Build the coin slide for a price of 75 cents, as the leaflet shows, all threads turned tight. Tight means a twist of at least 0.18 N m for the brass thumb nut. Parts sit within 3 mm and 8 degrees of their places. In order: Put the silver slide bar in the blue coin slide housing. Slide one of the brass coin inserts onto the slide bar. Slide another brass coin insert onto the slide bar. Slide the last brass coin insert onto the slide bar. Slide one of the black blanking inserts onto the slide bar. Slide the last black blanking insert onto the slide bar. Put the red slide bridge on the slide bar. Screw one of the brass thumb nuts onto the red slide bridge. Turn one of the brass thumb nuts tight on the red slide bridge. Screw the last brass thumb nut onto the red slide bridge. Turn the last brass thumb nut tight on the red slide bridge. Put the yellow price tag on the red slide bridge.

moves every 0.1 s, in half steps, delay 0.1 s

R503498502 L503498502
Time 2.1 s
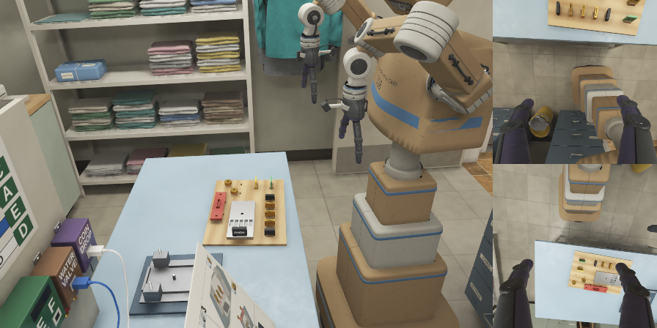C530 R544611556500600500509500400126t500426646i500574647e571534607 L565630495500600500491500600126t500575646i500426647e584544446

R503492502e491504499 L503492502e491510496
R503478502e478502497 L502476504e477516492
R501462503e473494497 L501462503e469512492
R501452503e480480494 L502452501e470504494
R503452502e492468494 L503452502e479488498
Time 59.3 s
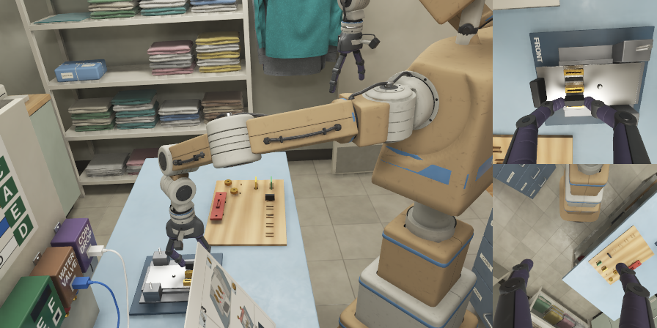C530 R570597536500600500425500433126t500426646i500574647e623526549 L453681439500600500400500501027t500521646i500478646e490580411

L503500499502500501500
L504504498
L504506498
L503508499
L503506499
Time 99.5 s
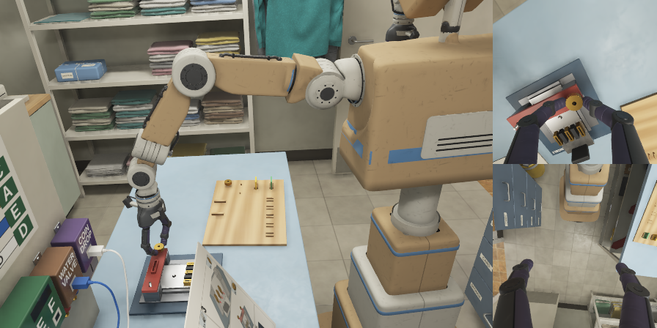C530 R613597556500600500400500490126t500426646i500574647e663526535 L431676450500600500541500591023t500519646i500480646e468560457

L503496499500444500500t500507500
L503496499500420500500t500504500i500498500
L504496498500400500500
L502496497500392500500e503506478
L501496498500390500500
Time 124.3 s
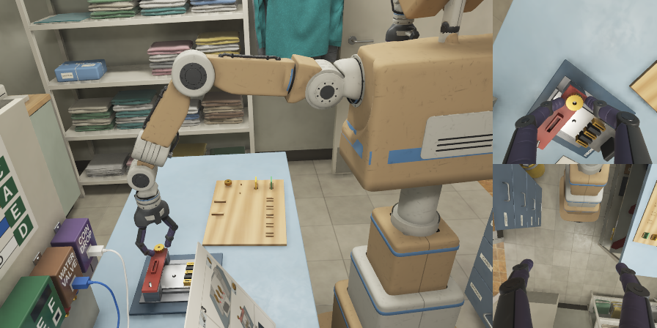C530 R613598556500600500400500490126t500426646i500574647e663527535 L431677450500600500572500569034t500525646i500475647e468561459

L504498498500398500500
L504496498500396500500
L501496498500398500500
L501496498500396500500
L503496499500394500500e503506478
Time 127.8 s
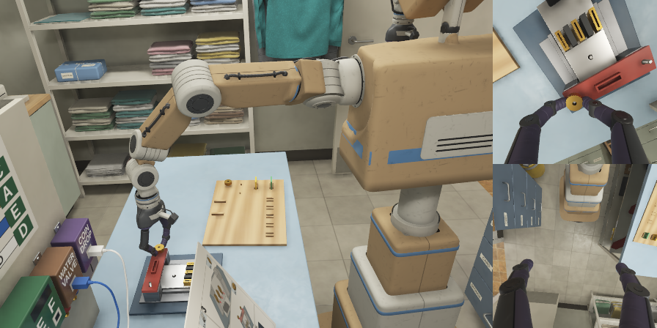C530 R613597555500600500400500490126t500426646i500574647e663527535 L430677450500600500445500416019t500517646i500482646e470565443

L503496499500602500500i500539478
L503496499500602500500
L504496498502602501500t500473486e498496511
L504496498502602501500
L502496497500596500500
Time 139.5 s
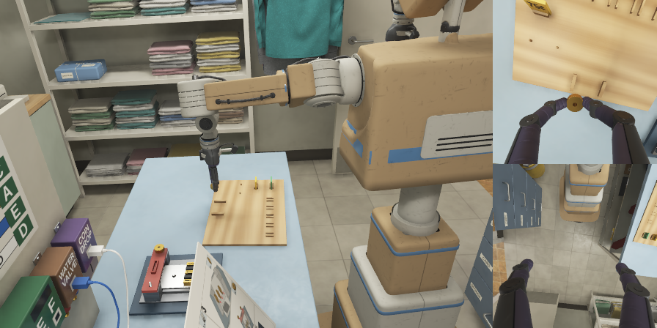C530 R613597556500600500400500490126t500426646i500574647e663526535 L462674519500600500526500403019t500518645i500483646e466581473

L479488426501462498500
L481488427500462500500
L480488429500462500500
L478488428500462500500e508472452
L479488426500462500500
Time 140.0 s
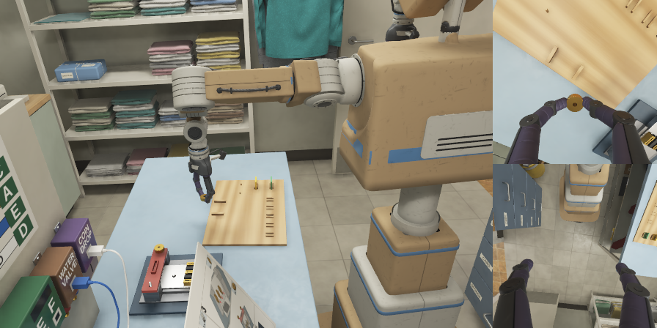C530 R613597556500600500400500490126t500426646i500574647e663526535 L456672499500600500559500419019t500518645i500483646e466570458

L478488428500462500500
L479488426500462500500
L479488426500462500500
L481488427500462500500
L478488428500462500500
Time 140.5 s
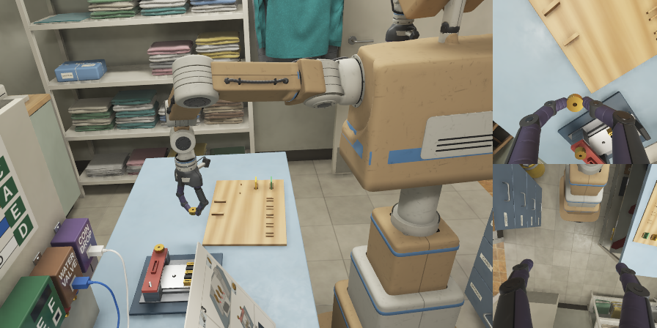C530 R613597555500600500400500490126t500426646i500574647e663527535 L450670480500600500584500445019t500518645i500483646e470562446

L478488428500462500500
L480490429500462500500
L480490429500462500500
L480488429500462500500
L479488426500462500500
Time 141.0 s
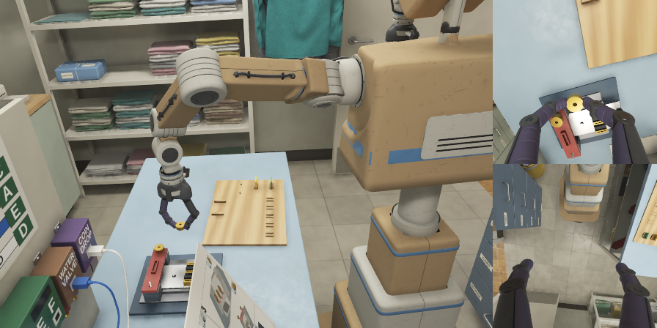C530 R613597555500600500400500490126t500426646i500574647e663527535 L444668461500600500598500479019t500518645i500483646e474558437

L480488429500462500500
L480488429500462500500
L478488428499462502500
L480488429499462502500
L479490426500460500500
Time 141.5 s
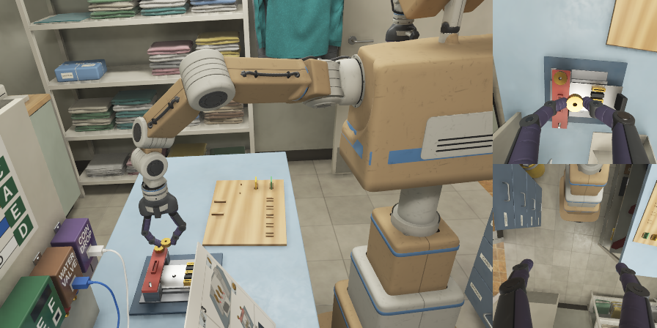C530 R613597555500600500400500490126t500426646i500574647e663527535 L437666441500600500599500516019t500518645i500483646e478557431

L480494429500462500500
L481496432499466502500
L481498432499468502500e501532488
L485502447500476500500e498538492
L493512467e494538498
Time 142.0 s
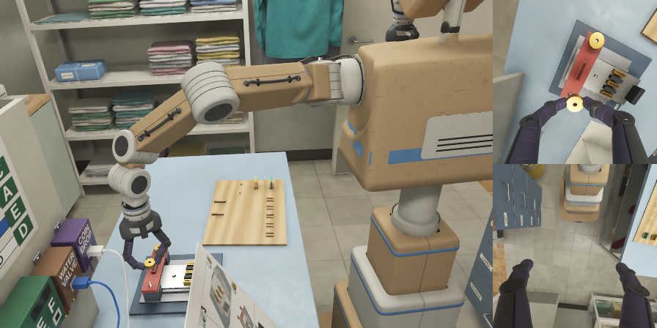C530 R613597555500600500400500490126t500426646i500574647e663527535 L431665423500600500588500547019t500518645i500483646e479562427

L497512483e493528503
L500504493e495510504
hold
hold
hold
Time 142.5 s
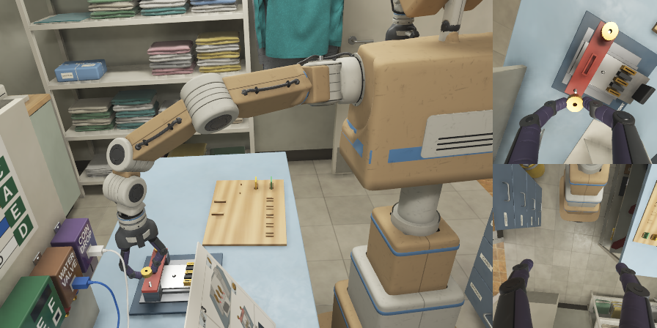C530 R613598556500600500400500490126t500426646i500574647e664526535 L430668420500600500587500549019t500518645i500483646e479567427

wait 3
L502498501
hold
hold
L503496499
hold
hold
L503502502
L503508502
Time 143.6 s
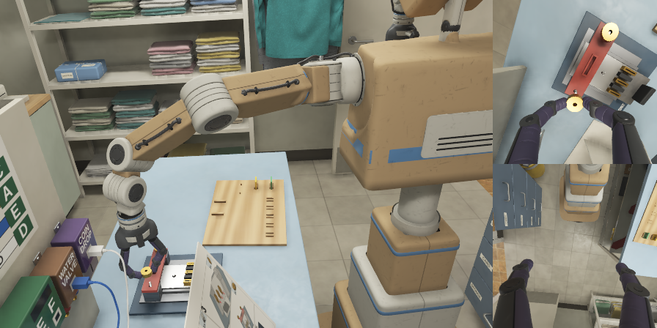C530 R613598555500600500400500490126t500426646i500574647e664526535 L430668420500600500587500549019t500518645i500483646e478567427

L503512502
L502512501e496522502
L502512501e497526501
L503512499e496522502
L504508498e496520502
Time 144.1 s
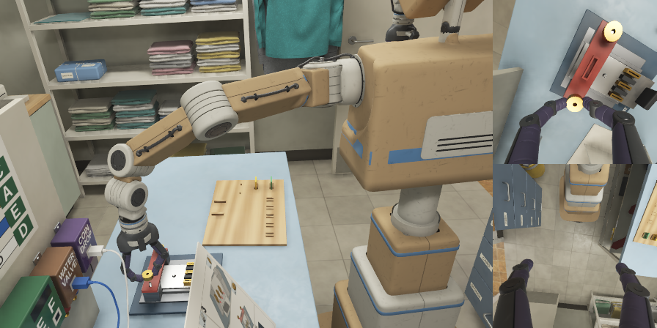C530 R613598555500600500401500490126t500426646i500574647e663527535 L430672421500600500587500549019t500518645i500483646e478571427

L503506499
L504506498
L503506499
L504504498
L504506498
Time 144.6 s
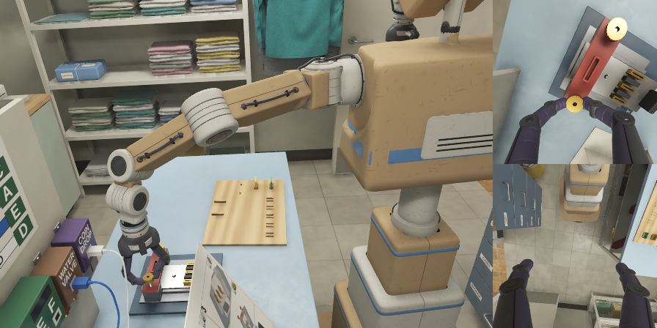C530 R613598556500600500400500490126t500426646i500574647e663527535 L430674421500600500587500549019t500518645i500483646e478575427

hold
hold
hold
L502496501500522500500
L502496501500548500500
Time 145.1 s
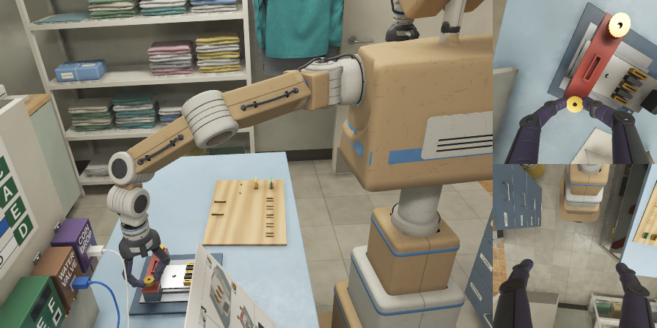C530 R613597555500600500400500490126t500426646i500574647e663527535 L430676420500600500587500549019t500518645i500483646e478575427

L503496502502576501500
L503496502502596501500
L503496502502606501500
L504496501500606500500
L504496501500608500500
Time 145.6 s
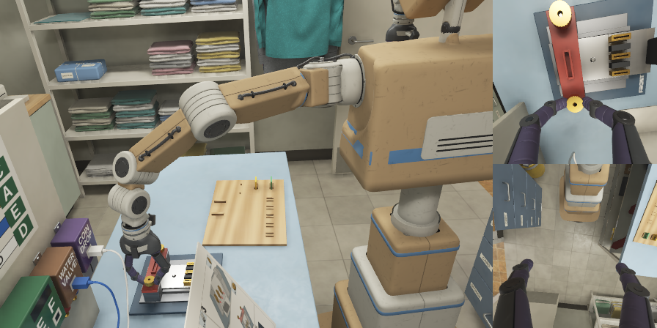C530 R613597555500600500400500490126t500426646i500574647e663527535 L430676420500600500598500480019t500518645i500483646e477571429

L504496501500608500500
L504496501502606501500
L503496499502604501500
L503496499500604500500
L503496499500604500500
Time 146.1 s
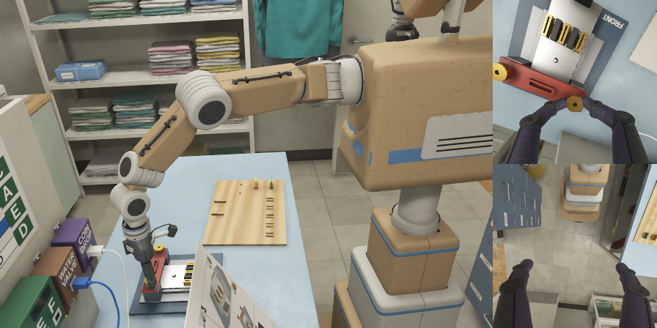C530 R613597555500600500400500490126t500426646i500574647e663527535 L431676420500600500535500406019t500518645i500483646e475567433

L503496499500604500500
L504496498500602500500
L504496498500604500500e497504505
L504496498502604501500
L504496498502606501500
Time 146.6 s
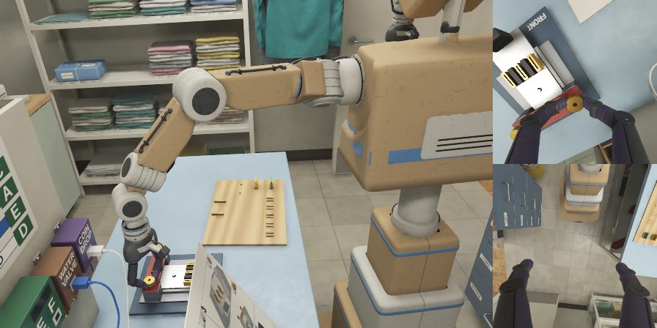C530 R613597556500600500400500490126t500426646i500574647e663527535 L431676420500600500442500419019t500518645i500483646e473566437

L501496498500598500500t500474487i500536480
L503496499500562500500
hold
hold
hold
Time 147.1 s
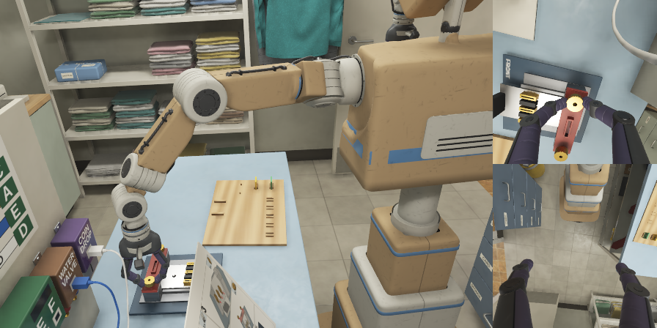C530 R613598555500600500400500490126t500426646i500574647e663527535 L430676420500600500404500473019t500518645i500483646e473566437

Lt500486494i500520492
L503496499500498500500t500501500i500501500
L503496499500492500500t500502500i500498500
L503496499500484500500t500504500i500496500
L501496498500466500500t500505500i500494500
L502496497500442500500t500506500i500493500
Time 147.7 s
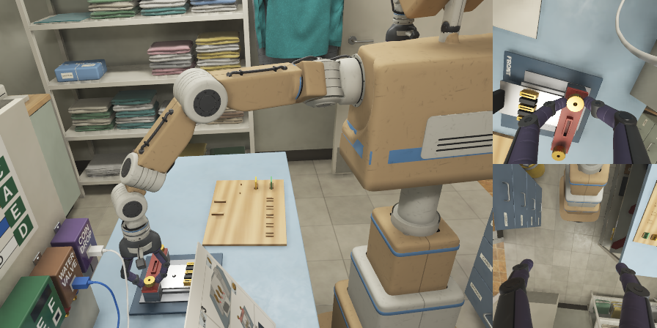C530 R613598556500600500400500490126t500426646i500574647e663527535 L431676420500600500406501467024t500521645i500481646e473566437

L504496498499418502500t500503501i500495501
L503496499499400502500
L504496498500392500500
L503496499501392498500
L503498499500392500500
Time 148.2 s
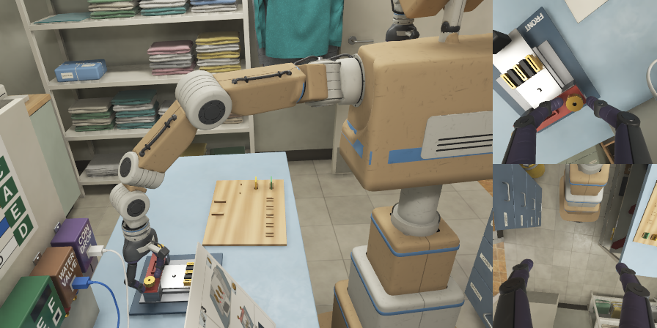C530 R613598555500600500400500490126t500426646i500574647e663527535 L430676420500600500457500410036t500526646i500474647e475568432

L503498499500392500500
L504496498500390500500
L502496497500390500500
L503496499500392500500
L503496499501392498500
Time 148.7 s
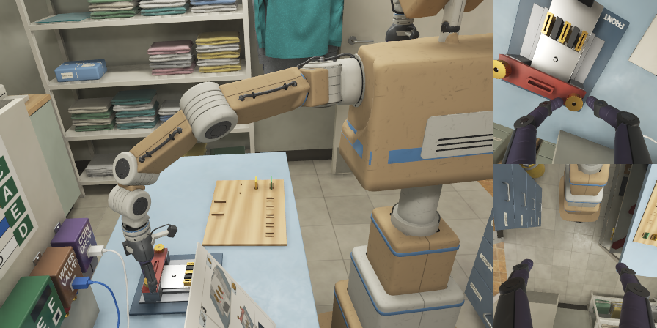C530 R613598555500600500400500490126t500426646i500574647e663527535 L430676420500600500555500417035t500526646i500474647e478573428

L503496499501390498500
L503498499500392500500
L503496499500392500500
L504496498500392500500
L504496498500390500500
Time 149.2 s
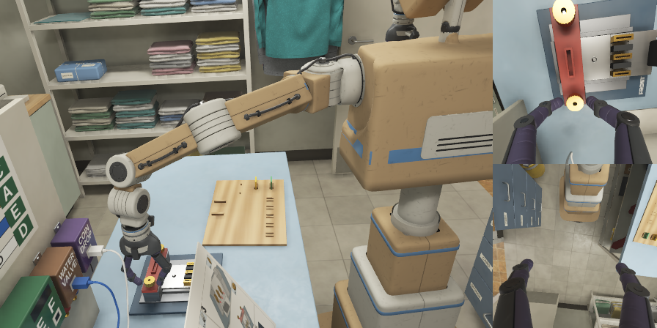C530 R613598555500600500400500490126t500426646i500574647e663527535 L430676420500600501600500503035t500526646i500474647e479579426

L503498499500400500500
L504498501498436499500
L504496501500476500500
hold
hold
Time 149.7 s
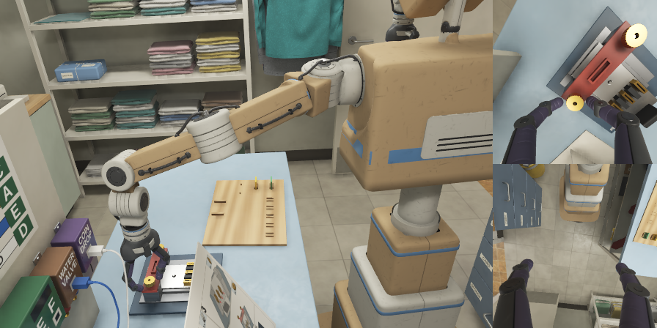C530 R613598556500600500400500490126t500426646i500574647e663527535 L430676420500600500574500567035t500526646i500474647e480584426

L503496499500502500500t500495500i500506500
L504496501500504500500
L504496501500504500500t500495500i500506500
L504496498500504500500t500495500i500506500
L504496498500508500500t500495500i500506500
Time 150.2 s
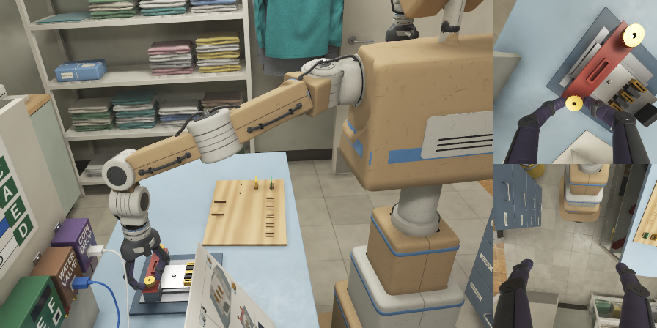C530 R613598556500600500400500490126t500426646i500574647e663527535 L431676420500600500576500565025t500521646i500479647e480584426

L504496498500516500500t500497500i500501500
L504496498500532500500t500490496i500516494
L504498501500550500500t500480491i500530485
L504498501500572500500t500472485i500540476
L503496499500588500500t500474486
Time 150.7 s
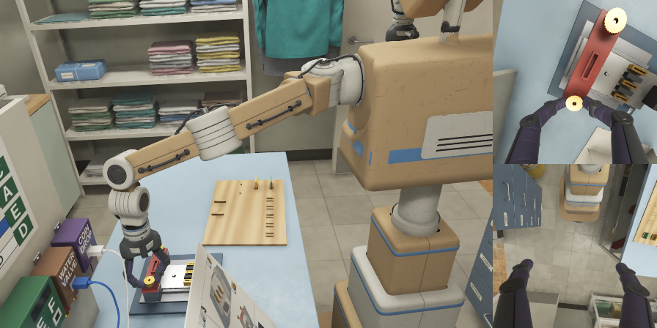C530 R613598555500600500400500490126t500426646i500574647e663527535 L431676420500600500592500539019t500517646i500482647e479582426

L503496499500596500500t500473486i500540477
L503494499502596501500
L503494499502600501500
L504496501500598500500
L504496501500598500500
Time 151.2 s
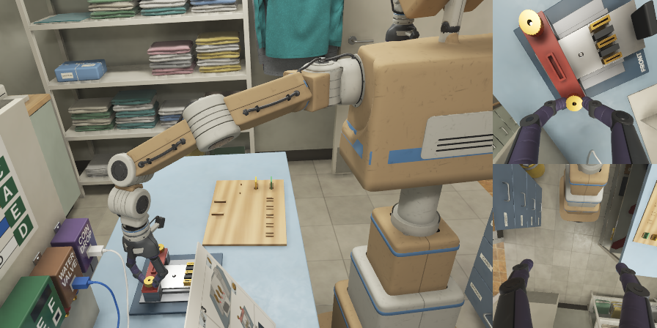C530 R613597555500600500400500490126t500426646i500574647e663527535 L430676420500600500587500451019t500517645i500482646e479577426

L504496501500596500500
L504494501500600500500
L504494501500596500500
L504496501500600500500
L506496499500600500500
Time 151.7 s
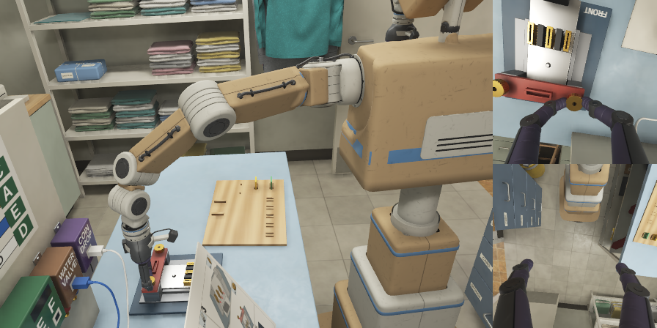C530 R613597555500600500400500490126t500426646i500574647e664527535 L430676420500600500514500401018t500517645i500482646e477571429

L506494499500598500500
L506494499500598500500
L506496499500598500500
L506496499500596500500
L506494499500596500500
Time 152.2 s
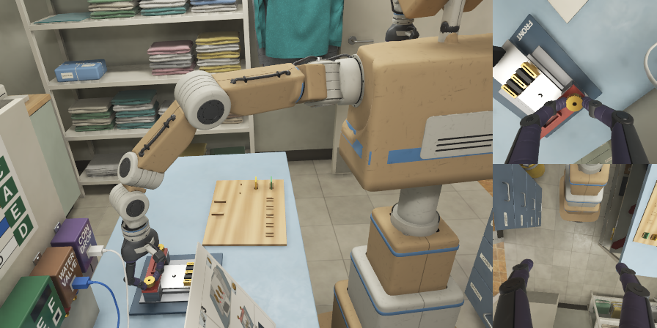C530 R613598556500600500400500490126t500426646i500574647e664527535 L430676420500600500429500430018t500517645i500483646e475567433

L506496499500592500500
L506496499500556500500
L507494497500522500500
hold
hold
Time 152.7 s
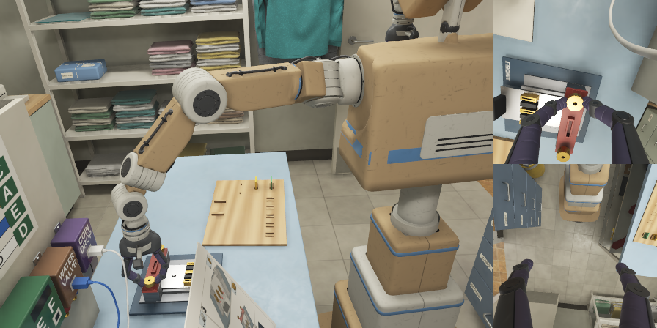C530 R613598556500600500400500490126t500426646i500574647e664527535 L430676420500600500403500477018t500518646i500483646e473566437

Lt500479490i500530485
L504496498500494500500t500493497i500511496
L504496498500490500500t500501500i500499500
L504496498500484500500t500503500i500497500
L504496498500464500500t500504500i500495500
L502496497500440500500t500506500i500491500
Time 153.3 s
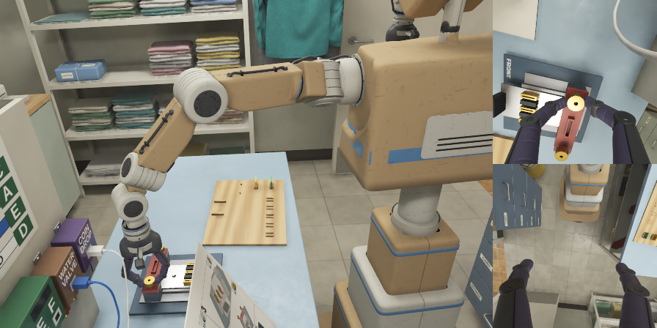C530 R613598556500600500400500490126t500426646i500574647e664526535 L431676420501600500404501471023t500521646i500482647e473566436

L501496498499420502500t500506500i500493500
L501496498499404502500t500503500i500496500
L502496501500398500500t500499500
L503496499500396500500t500498500
L503496499500398500500
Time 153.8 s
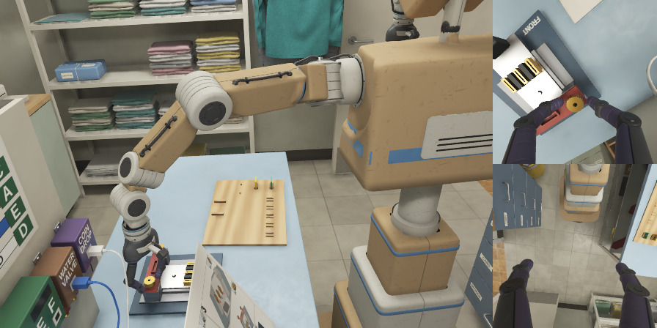C530 R613598555500600500400500490126t500426646i500574647e663527535 L431676420500600500443500418037t500528646i500475646e475568432

L501496498500398500500
L503498499500396500500
L504496498500396500500
L504496498500396500500
L503496499500398500500
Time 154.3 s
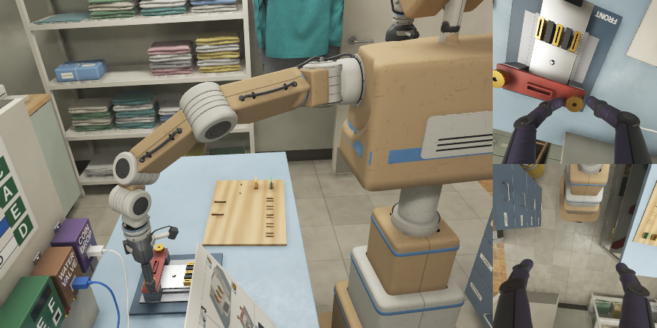C530 R613598555500600500400500490126t500426646i500574647e663527535 L431676420500600500545500411035t500526646i500475646e478572427

L503496499500398500500
L503498499500398500500
L503498499500398500500
L504496498500398500500
L504496498500396500500
